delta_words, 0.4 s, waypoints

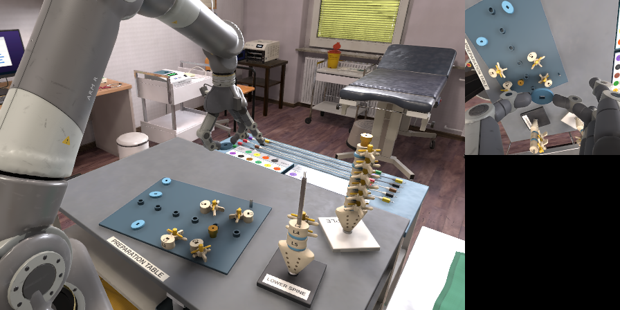R -15 379 854, 3 100 2, 80 -4 60, 36, tips 0 -31 159, 30 96 175, 0 28 160, -30 105 172. Base. Camera 1405, 0 43 90, 100 -1 0

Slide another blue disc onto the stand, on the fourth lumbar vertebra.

R right 52 up 39 near 78 cw 26 close 15t500511494i500498501m500482492r500502498 B500500500
